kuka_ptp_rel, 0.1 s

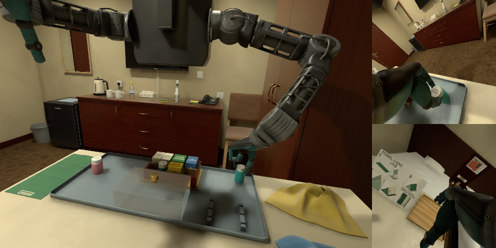R joints 90 33 -83 94 -122 79 -118, 629 -92 1212, 0 0 -100, 100 0 0, 96, tips 15 -12 123, 21 106 124, 4 106 125, -13 107 122. L joints 23 76 -65 109 102 -66 -114, 250 328 870, -1 -2 -100, 66 75 -2, 14, tips 15 -25 124, 15 -65 125, 6 -44 71, -10 -40 63. Torso joints 490. Camera 862 239 1204, -94 -18 -30, -20 98 4

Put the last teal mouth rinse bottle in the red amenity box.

L: PTP_REL {A1 0.83, A2 2.32, A3 1.17, A4 2.93, A5 1.34, A6 -1.11, A7 1.31}
L: GRIP(0.6)
